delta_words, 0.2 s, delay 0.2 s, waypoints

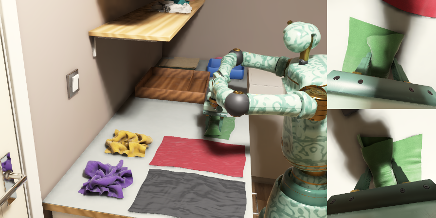R 285 724 1610, -4 100 1, 97 4 -24, 51. L 255 725 1486, -3 100 0, -97 -3 22, 49. Base. Camera 740, 1 39 92, 100 -3 0

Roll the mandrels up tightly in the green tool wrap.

R left 2 away 1 tipright 2 close 4 L left 3 up 1 away 1 tipright 2 close 4 B500500500
